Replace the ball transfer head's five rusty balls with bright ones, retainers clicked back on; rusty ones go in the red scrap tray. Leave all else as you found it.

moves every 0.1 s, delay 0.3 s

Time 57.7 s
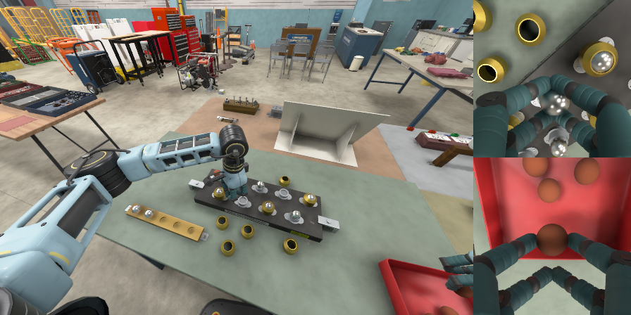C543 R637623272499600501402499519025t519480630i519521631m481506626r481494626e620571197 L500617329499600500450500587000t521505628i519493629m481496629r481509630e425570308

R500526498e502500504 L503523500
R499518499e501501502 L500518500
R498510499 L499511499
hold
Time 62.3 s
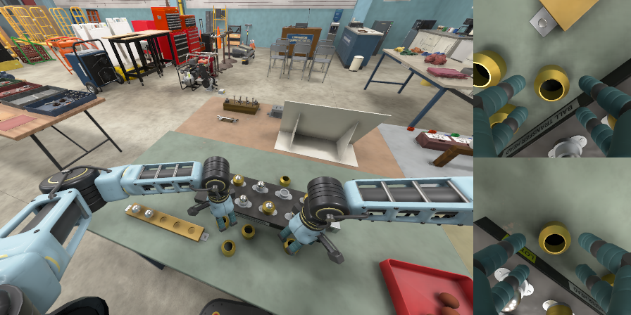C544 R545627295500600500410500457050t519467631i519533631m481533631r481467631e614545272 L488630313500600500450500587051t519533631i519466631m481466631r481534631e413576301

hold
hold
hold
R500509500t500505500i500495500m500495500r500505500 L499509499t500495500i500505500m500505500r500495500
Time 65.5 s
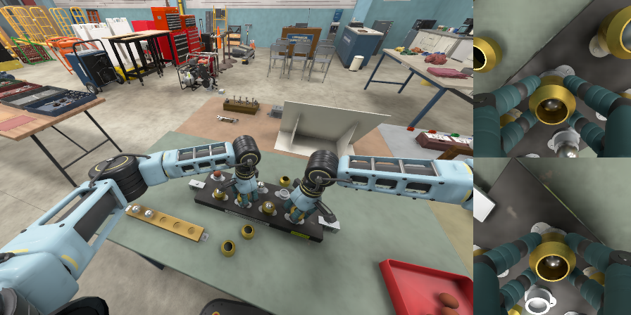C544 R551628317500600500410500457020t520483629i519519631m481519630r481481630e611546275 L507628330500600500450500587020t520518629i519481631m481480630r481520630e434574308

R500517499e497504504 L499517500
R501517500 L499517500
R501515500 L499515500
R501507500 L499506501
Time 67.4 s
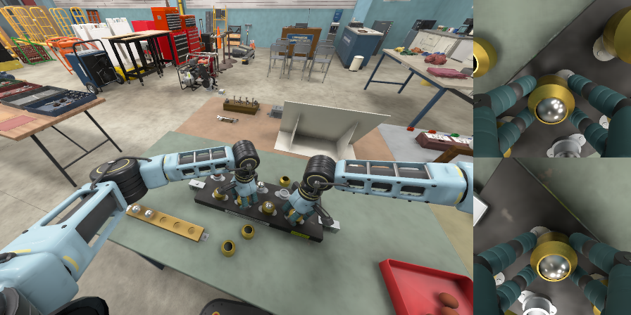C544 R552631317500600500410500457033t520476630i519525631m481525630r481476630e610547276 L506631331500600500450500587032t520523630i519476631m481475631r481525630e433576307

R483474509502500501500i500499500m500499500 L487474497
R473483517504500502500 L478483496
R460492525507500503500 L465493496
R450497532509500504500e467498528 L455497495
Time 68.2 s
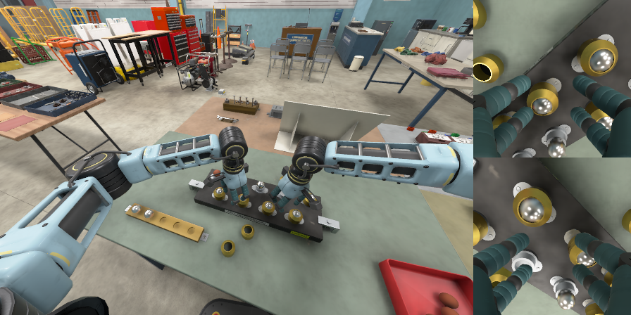C544 R539619324497600507410500457043t519470631i519530631m481530631r481471631e603543281 L496619329500600501450500587040t519528631i519471631m481472631r481528631e423571306

R440500539512500506500 L438500491
R440500539512500506500 L438500491
R440500539512500506500 L437500491
R440500538512500506500 L437500491
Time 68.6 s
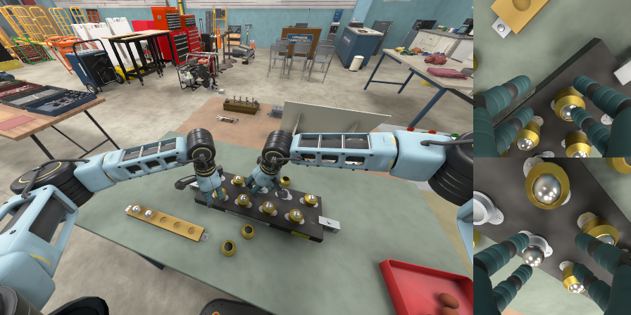C544 R519619338492598519410500457043t519470631i519530631m481530631r481471631e588544290 L476619326501600501450500587040t519528631i519471631m481472631r481528631e406570297

R442500537512500505500 L437500491
R445500535511500505500 L439499491
R454499530510500504500 L440499491
R464499524508500504500 L443500491
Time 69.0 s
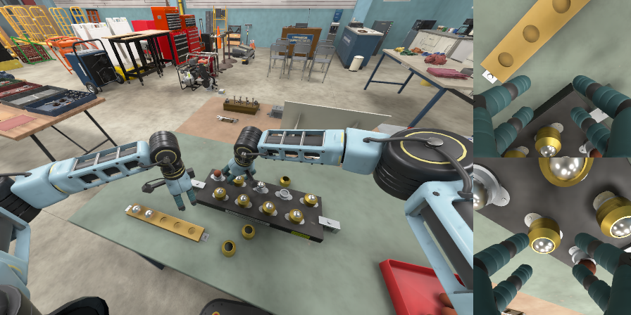C544 R499619351485594530410500457043t519470631i519530631m481530631r481471631e571548296 L455619323501600501450500587040t519528631i519471631m481472631r481528631e390567283

R478500516506500503500 L451502492
R488503509 L460505493
R496509503 L471513495
R500514501 L480521497
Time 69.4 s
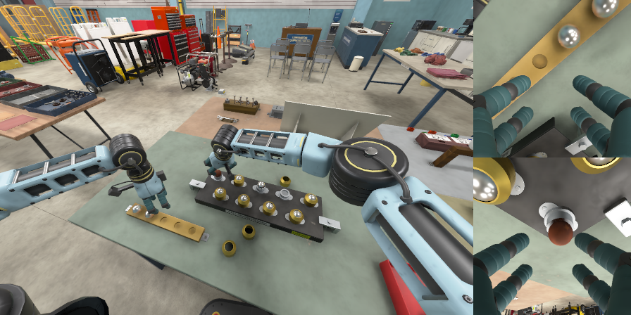C544 R482619362481590539410500457043t519470631i519530631m481530631r481471631e554553296 L435619320501600500450500587040t519528631i519471631m481472631r481528631e381561266

R501517499 L489524498
R501515499501500500500 L496522499
R501510499 L500514499
hold
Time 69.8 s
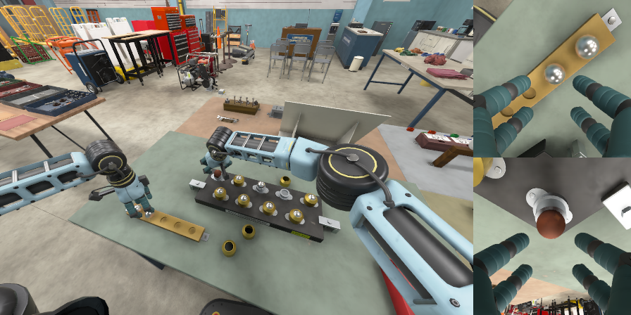C544 R478621365480589542410500457043t519470631i519530631m481530631r481471631e550556296 L423623319500600500450500587040t519528631i519471631m481472631r481528631e378557258

hold
R501499498
hold
hold
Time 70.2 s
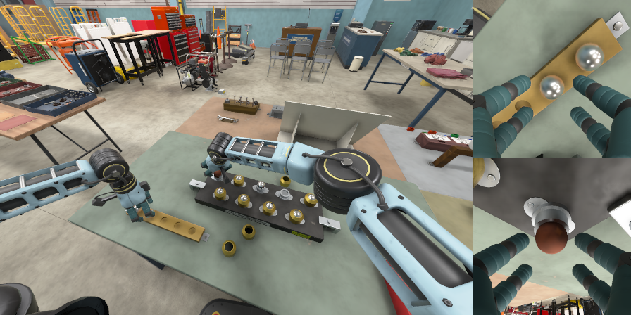C544 R478626365480588542410500457043t519470631i519530631m481530631r481471631e549558296 L422629319500600500450500587040t519528631i519471631m481472631r481528631e378558258

hold
hold
L502499499
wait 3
R501501499t500506500i500494500m500494500r500506500 L501506498t500496501i500504501m500504501r500495500
R502502499t500512500i500488500m500488500r500512500 L501513498
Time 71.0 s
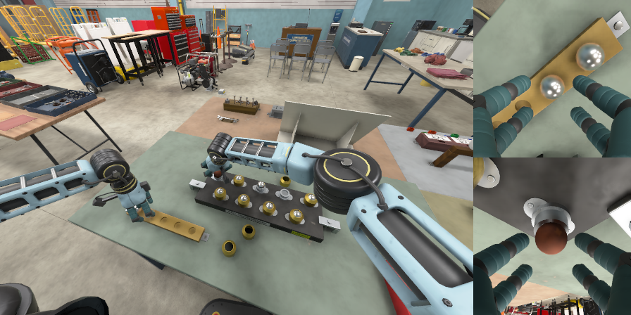C544 R478626365480588542410500457043t519470631i519530631m481530631r481471631e549558296 L422629319500600500450500587040t519528631i519471631m481472631r481528631e378558258

Rt500511500m500488500 L501518498t500495500i500504500m500504500r500495500
Rt500505499i500492498m500492498r500509498 L501517499t500494500i500505500m500505500r500495500
Rt500510496i500482493m500484493r500517493 L501513499t500494500i500506500m500506500r500495500
R501500499t500518492i500470486m500475487r500526487 L501508499t500495500r500495500
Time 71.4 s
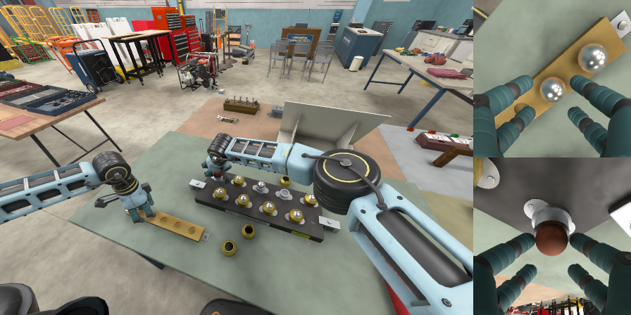C544 R479626365480588542410500457029t519478631i519523631m481522631r481478631e549559296 L422632319500600500450500587034t519524631i519474631m481475631r481524631e378559258

Rt500520491i500469485m500476487r500524487 Lt499494500i500505500m500505500r500495500
Rt500522491i500466484m500482491r500517491 Lt499494500i500505500m500506500r500495500
Rm500484492 Lt500494500i500505500m500506500r500495500
Lt500494500i500505500m500505500r500495500
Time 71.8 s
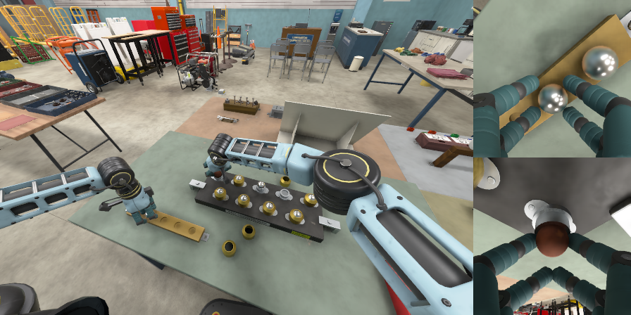C544 R479626365480588542410500457025t519480630i519521630m481506625r481495625e549559296 L422636318500600500450500587021t519517631i519480631m481481631r481519631e378560259

Rt500520492i500467484m500485492r500515492 Lt500499500i500505500m500506500r500495500
Ri500468485m500486492r500514492 Li500505500m500501500r500500499
R501498498t500519493i500469486m500487493r500513493 Li500505500r500501500
R501497498i500470486 Li500506499
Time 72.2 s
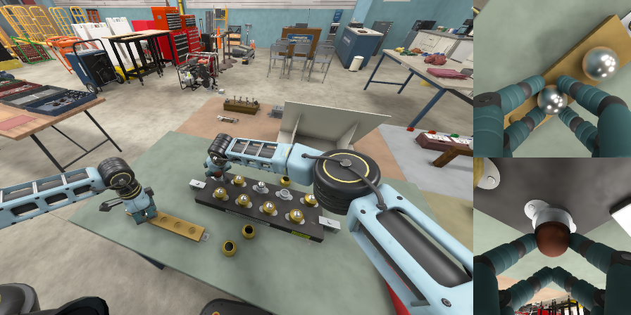C544 R479626365480588542410500457024t519480630i519521631m481505626r481495626e549559296 L422636319500600500450500587009t519511632i519486631m481486632r481514631e378560259

R501492498t500518493m500488493 Lt500491496i500511495m500514494r500486495
R501486499i500470487m500488494r500512494 Lt500483492i500520489m500525488r500475488
R504479497t500518494i500471487 Lt500483492i500521487m500525487r500475487
R509475493499501500500 Lt499487494i500519489m500523488r500477488
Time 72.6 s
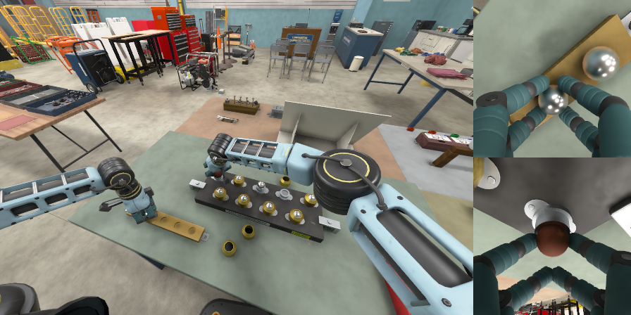C544 R479626365480588542410500457025t519480630i519521631m481506626r481495626e549559296 L422636318500600500450500587006t519512632i519490631m481487631r481515631e378560259

R518477487498502500500
R527485481497503500500t500517494i500472488m500489494r500511494 L501498499
R538493475496505500500i500473489m500490495r500510495e540481500 L501493499
R548497468495506500500t500516494i500474489m500491495r500509495 L501485499
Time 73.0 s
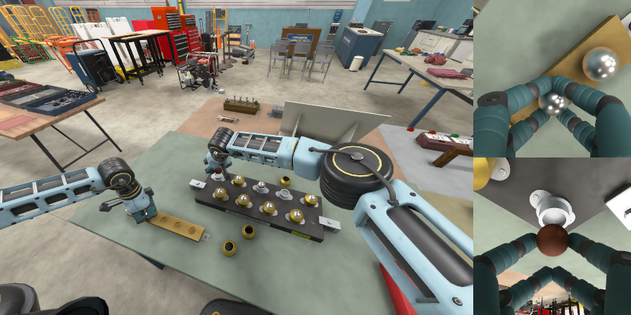C544 R480620364480589542410500457025t519480630i519521631m481506626r481495626e551555296 L422637318500600500450500587000t520506629i519493629m481491630r481512631e378560259

R555499463494507499500 L503474499
R559499459494507499500t500515495m500492496 L505463499
R561499458494508499500i500475490r500508496 L512457500t499489494i500520489m500523487r500476487
R562500458493508499500 L520458502t499487493i500522487m500526485r500473485
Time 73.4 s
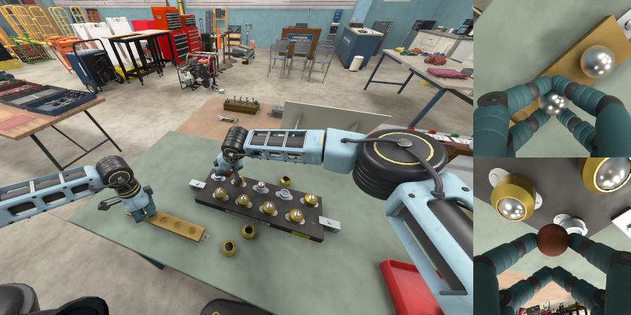C544 R493617356482590540407498462025t519480630i519521631m481506626r481494626e565549296 L422634318500600500450500587000t520506629i519493629m481491630r481512631e378559259

R562500458493508499500e553489476 L533467504500500499500t499485491i500525484m500528482r500470482
R562500459493508499500e551491472 L545480506t499484491i500527483m500529481r500469481e513510534
R561500459493508499500e551494468 L555491507r500469481
R561500459493508499500e549496464 L562496508501500499500
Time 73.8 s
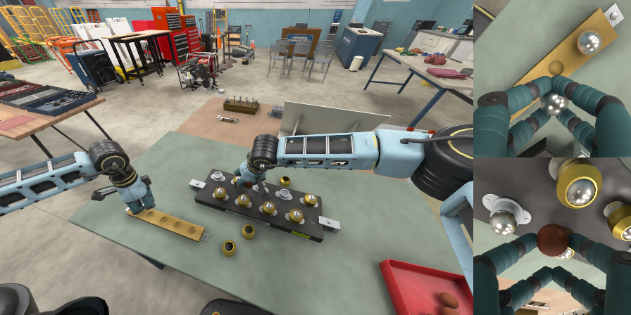C544 R513617343486593535404497471025t519480630i519521631m481506626r481494626e584544292 L426620319500600501450500587000t520505629i519494629m481492630r481512631e378558259

R561500458493508499500e547500460 L567499508
R561499458493508499500e545501455 L569499508501500498500
R561500458493508499500e545505449 L569499508
R562500458493508499500e540509445 L569499508
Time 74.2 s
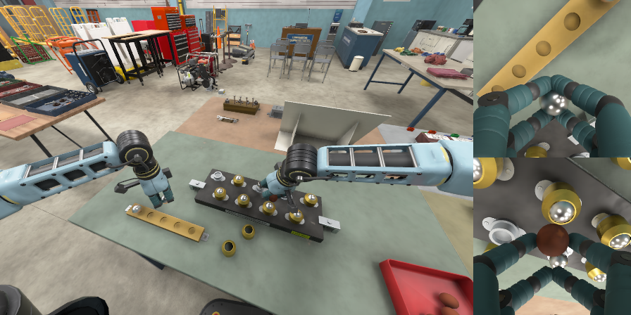C544 R534617329490595530402496480025t519480630i519521631m481506626r481494626e602541282 L444617322501600501450500587000t520505628i519494629m481493630r481511630e383562272

R561500458493508499500 L569499508501500498500
R561500458493508499500 L569499509
R560500458493508499500 L569499509502500498500
R560500458493508499500 L568499509
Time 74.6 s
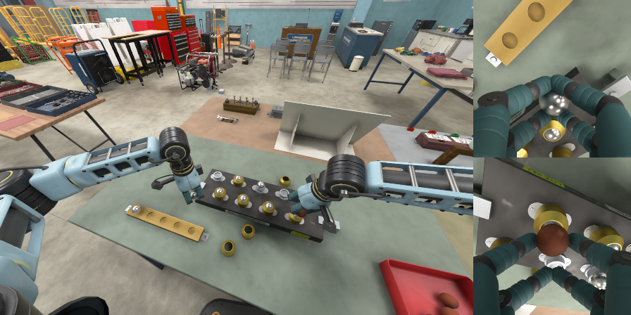C544 R554617316493597524401495489025t519480630i519521631m481506626r481494626e618542265 L467617326502600501450500587000t520505628i519494629m481494629r481511630e396567290

R560500458493508499500 L568499508502500498500
R560500458493508498500 L568499508
R559500458493508498500 L568499509501500498500
R560500458492508498500 L567499509501500498500
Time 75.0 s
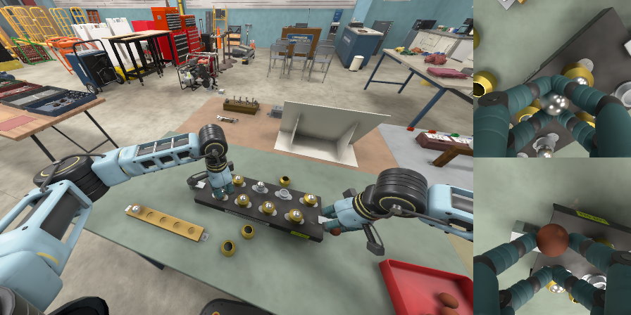C544 R575617303495598518400495499025t519480630i519521631m481506626r481494626e628550241 L490617330503600502450500587000t520505628i519494629m481494629r481511630e414570303

R560500458492508499500 L567500510501500497500
R560500458493508499500 L567499510
R558501459493508498500e481518456 L564499510502500497500
R554504461494507498500e482513466 L560499508
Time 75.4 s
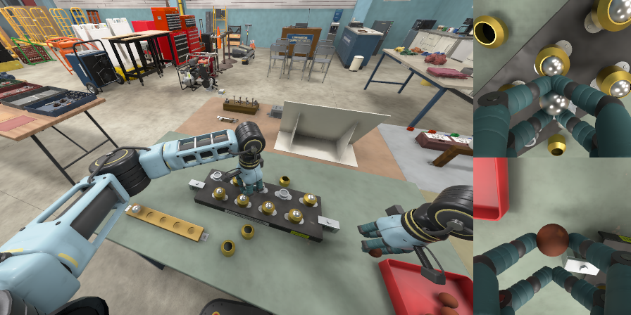C544 R595617290497599511400496508025t519480630i519521631m481506626r481494626e628562216 L514617334504600502450500587000t520505628i519494629m481494629r481510630e436570309

R546510467494506498500e486508474 L551503507
R537518473495505499500e489505482 L541509506
R526526480496504499500e493502488 L529517505
R516532487e496501494 L517523504
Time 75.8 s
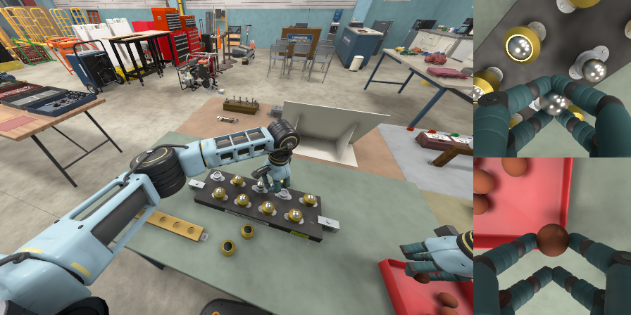C544 R615618277499600504401498517025t519480630i519521631m481506626r481494626e622569200 L536617337506600503450501587000t520505628i519494629m481494629r481510630e458568309

R508534493e499500498 L508524502
R502534496e501498501 L501521501
R500530498e502499503 L499515500501500499500
R499522498 L498508500
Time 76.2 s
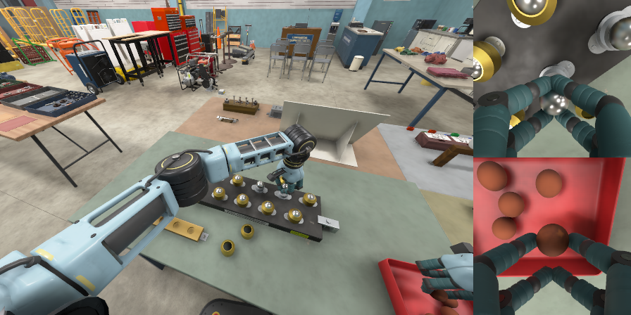C543 R623627271499600500402499521025t519480630i519521631m481506626r481494626e618571195 L546623339506600503450500587000t520505628i519494629m481494629r481510630e472568304

R499514499 L498502500501500499500
hold
hold
hold
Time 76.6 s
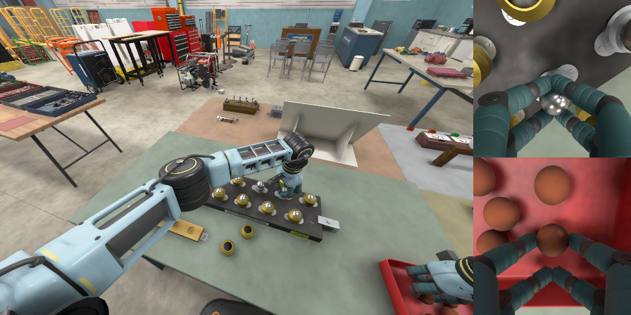C544 R624637271500600500402500521025t519480630i519521631m481506626r481494626e619570195 L546628339507600504450500587000t520505628i519494629m481494629r481510630e473570303

hold
hold
hold
R497499499 L497499498
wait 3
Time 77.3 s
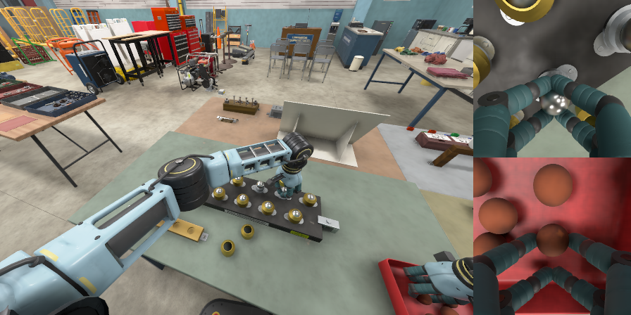C544 R624639271500600500402500521025t519480630i519521631m481506626r481494626e619570195 L546628340507600504450500587000t520505628i519494629m481494629r481510630e473571303

hold
Rt499511496i501480492m500494497r500506497 L499500499
R499500499t500504499i500492498m500498499r500502499 L499501499t499491495i500518488m500518488r500478487
Rt500499500i500501500m500501500r500499500 Lt499506501i500500498m500500498r500496497
R499499499t500497500i500503500m500503500r500497500 Lt498517502i500484501m500484501r500511500
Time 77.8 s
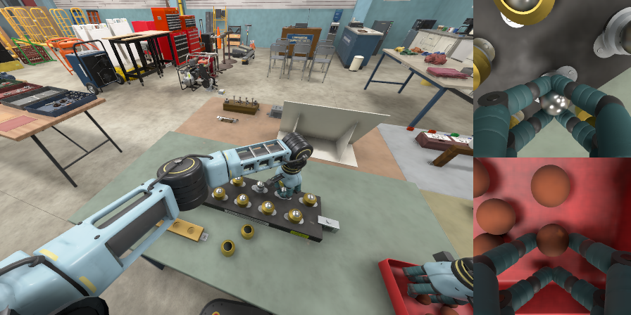C544 R624639271500600500402500521025t519480630i519521631m481506626r481494626e619570195 L546628339507600504450500587000t520505628i519494629m481494629r481510630e472571304

R499492500t500496500i500505500m500505500r500496500 L498500499t498520503i500481502m500482502r500514501
R499482500t500486500i500514500m500520503r500480503 L498498499t499519502i500481502m500481502r500515501
R498469500t500489500i500511500m500521504r500478504 L498491499t499508501i500491501m500491501r500509501
R497459500t500494500i500506500m500518503r500481503e499501499 L498483499t500501500i500498500m500498500r500502500
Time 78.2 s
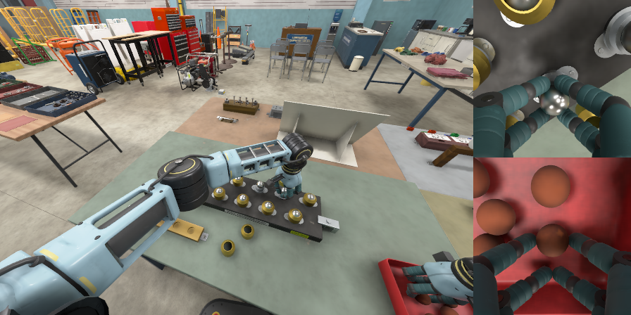C543 R624639271500600500402500521030t519477631i519524631m481508627r481492627e619570196 L546628339507600504450500587012t520514630i519487629m481487630r481515630e472571304

R492456502500499500500m500511502r500489502e501501502 L496476499t500498500i500501500
R486460506500498500500r500494501e504501507 L492473499
R476471511500496500500e508498513 L482479498
R467483515500494500500m500502500e511495519 L471488497
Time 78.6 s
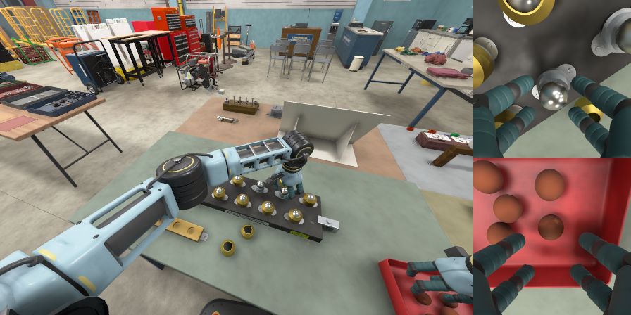C543 R623628271500600500402500521051t519467631i519534631m481528630r481471630e619570195 L546625339508600504450500587036t519526631i519474631m481475631r481526631e472570304

R458493519500492500500e514492526 L456495495499500501500
R451497522500491500500r500499500e517487532 L444499494
R447499523500491500500e518485540 L434499492
R445499523500491500500 L429500492499500502500
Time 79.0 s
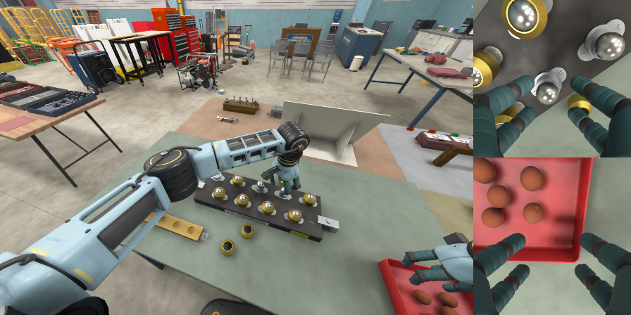C543 R615619275500600500401500516051t519467631i519534631m481533631r481468631e620570198 L539619339508600505450500587034t519525631i519475631m481475631r481525631e466568307

R445499522500491501500 L427500491498500502500
R444499522500490501500 L426500491
R444500521500490501500 L426500491498500502500
R443500520501490501500 L426500491
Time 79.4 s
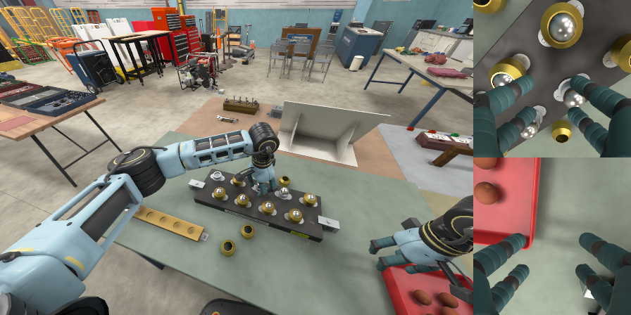C544 R598619283501600500400501505051t519467631i519534631m481533631r481467631e627565210 L518619336507600505450499587034t519525631i519475631m481475631r481525631e445570310

R443500519501491501500e495472568 L426500492
R442499519501491501500e489471569 L426500492499500502500
R442499518500490501500e482473570 L426500491498500502500
R442499517500490501500e476477567 L426501491498500502500
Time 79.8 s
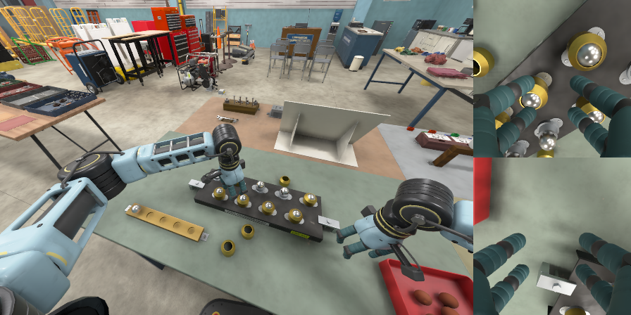C544 R580619290501600500400501494051t519467631i519534631m481533631r481467631e630556230 L494619333506600503450500587034t519525631i519475631m481475631r481525631e422571306

R442499517500490501500e469482565 L427500492
R442500516501491501500e465485560 L427500492499500502500
R441499515501491501500e461488556 L427500492499500502500
R441500514501491501500e457493552 L427500491499500502500
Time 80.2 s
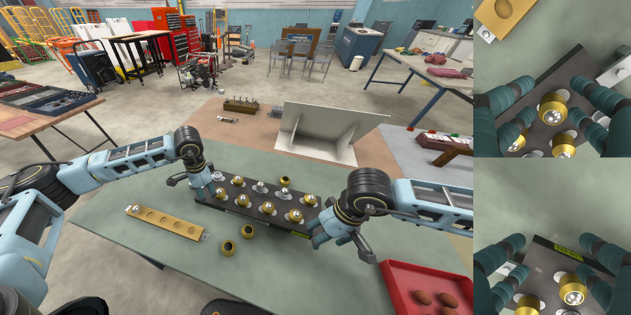C544 R561619296501600499401501483051t519467631i519534631m481533631r481467631e624547254 L470619330504600502450500587034t519525631i519475631m481475631r481525631e402570295

R441499513501490502500e453495547 L427500491499500502500
R441499513501490502500 L428499491499500502500
R442499512500490502500 L429499492499500502500
R445500511500491501500 L431500492499500502500
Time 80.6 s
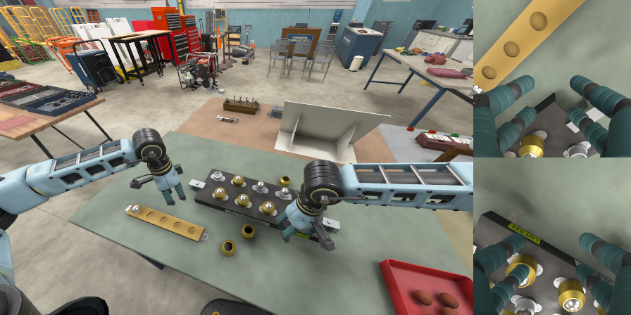C544 R541619301501600500404501473051t519467631i519534631m481533631r481467631e611542274 L445619327503600502450500587034t519525631i519475631m481475631r481525631e387565279

R451503508500492501500 L438502493
R460508506501494501500 L448505493
R471517505501495501500 L462513494500500502500
R481525504 L474521496
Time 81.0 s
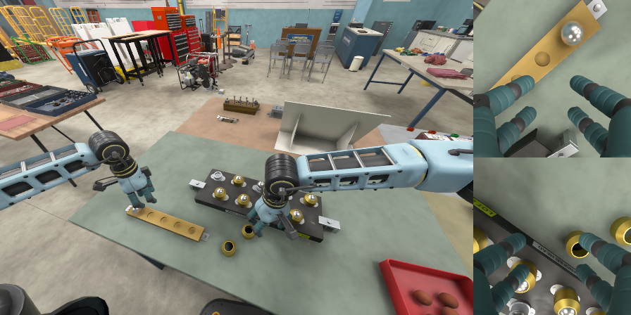C544 R522619304501600499408501462051t519467631i519534631m481533631r481467631e595542287 L422619325502600501450500587034t519525631i519475631m481475631r481525631e379559262

R490528502 L487524498
R496524500501499501500 L495521499
R499515499 L499514499
L501506498500500500500
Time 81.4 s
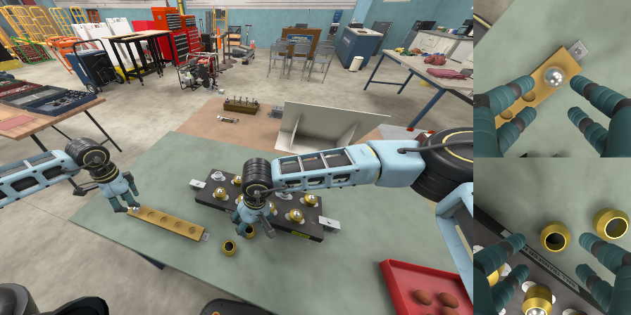C544 R512625306501600499410501457051t519467631i519534631m481533631r481467631e584545293 L409624323500600500451500587034t519525631i519475631m481475631r481525631e377556254

L501501498
R501500499
hold
hold
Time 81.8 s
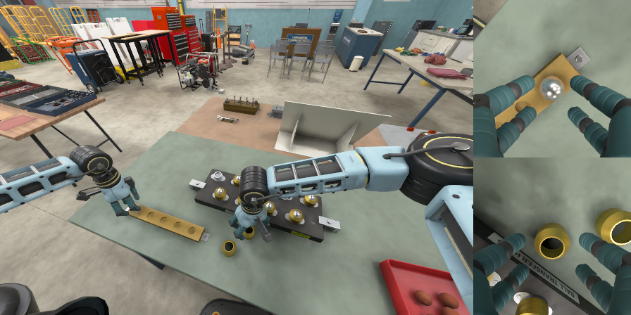C544 R511630306500600500410500456051t519467631i519534631m481533631r481467631e582548294 L408629323500600500450500587034t519525631i519475631m481475631r481525631e377556254

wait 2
R502500498 L502499499
R503500499
hold
L502499499
hold
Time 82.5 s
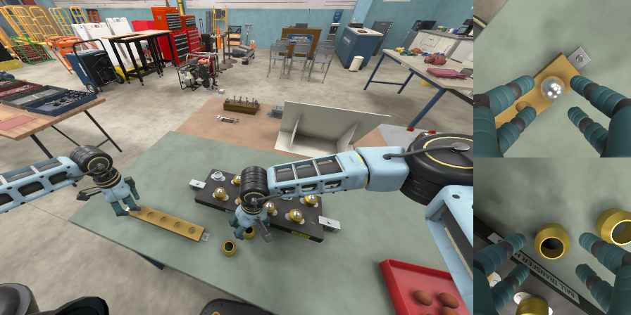C544 R511630306500600500410500456051t519467631i519534631m481533631r481467631e582549294 L408629323500600500450500587034t519525631i519475631m481475631r481525631e377556255

hold
hold
R500509499t500505500i500495500m500495500r500505500 L501506499t500495500i500504500m500505500r500495500
R499517499 L501514500
R499523499t500505500i500495500m500495500r500505500 L501518500t500495500i500504500r500495500
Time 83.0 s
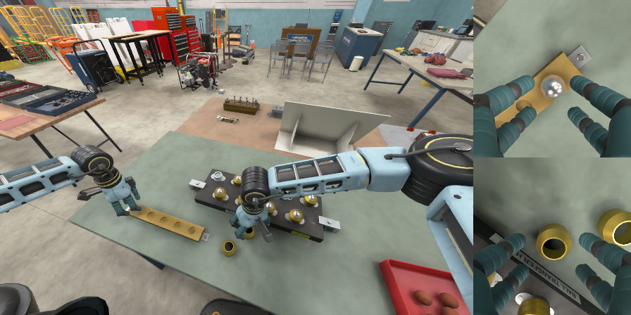C544 R512631306500600500410500456051t519467631i519534631m481533631r481467631e582549294 L408629323500600500450500587034t519525631i519475631m481475631r481525631e377556255

R500522499t500505500i500495500m500495500r500505500 L501518500t500495500i500504500m500504500r500495500
R500517499t500504500i500495500m500495500r500505500 L501512499t500495500i500504500m500504500r500495500
R501511499t500504500i500495500m500495500r500506500 L501508499t500495500i500504500m500504500r500495500
Rt500504500i500495500m500495500r500506500 Lt500495500i500504500m500504500r500495500
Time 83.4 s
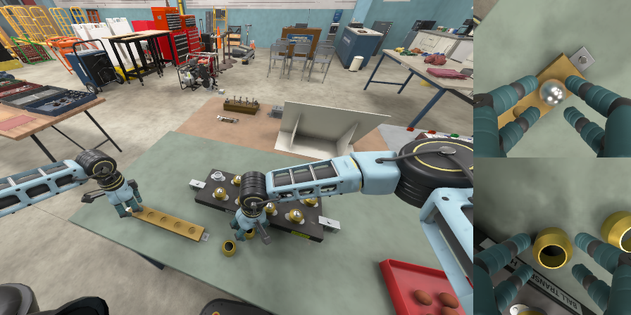C544 R511636306500600500410500456041t519472631i519529631m481529631r481471631e581551294 L408634323500600500450500587024t519519631i519479631m481480631r481520631e377557256

Rt500504500i500495500m500495500r500506500 Lt500495500i500504500m500504500r500495500
Rt500504500i500495500m500495500r500506500 Lt500495500i500504500m500504500r500495500
Rt500502501i500499500m500500499r500500499 Lt500497500i500504500m500504500r500501500
Rt500507498i500487496m500487496r500513495 Lt500501500i500504500m500499500r500501500
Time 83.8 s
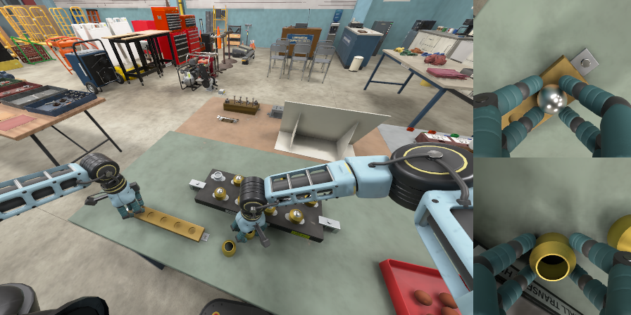C544 R511640306500600500410500456030t519477631i519524631m481523631r481478631e580554295 L408636323500600500451500587013t519513631i519484631m481484631r481514631e377558257

R501499499t500515494i500475490m500475490r500526489 Li500501501m500499500
R500492499t500518492i500470486m500471487r500530486 Lt500491496i500511495m500512495r500486494
R501482499 L501497499t500482492i500521489m500525488r500475488
R501468501r500527487e505481497 L501489499t500478488i500530481m500532481r500467480
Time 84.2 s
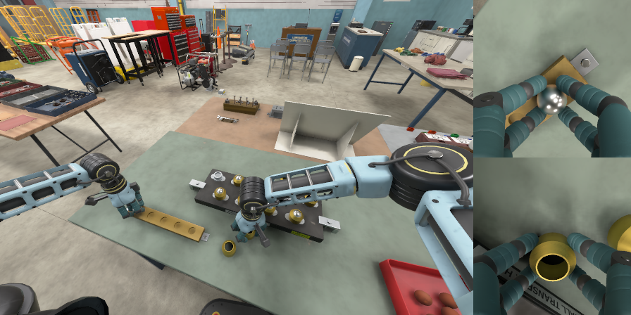C544 R511640306500600500410500456026t519480631i519522631m481521631r481479631e580554295 L408636323500600500450500587008t519512631i519487631m481486631r481514631e378558257

R503458505t499512496i500477491m500478491r500522491 L501480499t499482490i500527483m500529482r500470482
R507452515t499513495i500475490m500476490r500524490 L503467500r500471482
R511454526t499515494i500472487m500473488r500527487 L507459502t498490495i500519489m500519489r500479488
R515465541t499517493i500469485m500470486r500530485 L515457506t498489494i500521488m500520488r500477487
